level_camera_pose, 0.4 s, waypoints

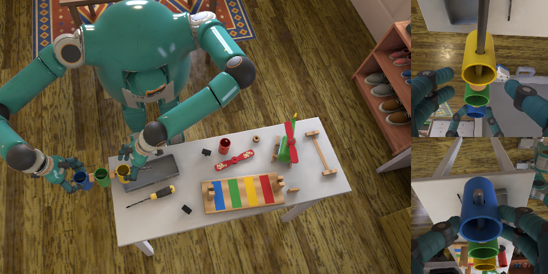R -368 1023 338, 37 93 7, -20 1 98, 36, tips 0 -27 145, 12 26 146, -12 26 146. L -216 1003 373, -50 86 -12, 23 0 -97, 56, tips 0 37 145, 12 -36 147, -12 -36 147. Base. Camera 1238, 5 90 44, 100 -6 0
R408756335537593507480501598036t500500500i500500500m500500500 L446751343450586488523500403056t500500500i500500500m500500500 B500500500

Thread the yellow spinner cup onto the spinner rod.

R408756335538592507480501598021t500535484i500475492m500472490 L446750343450586488523500403057t500501500i500499500m500499500
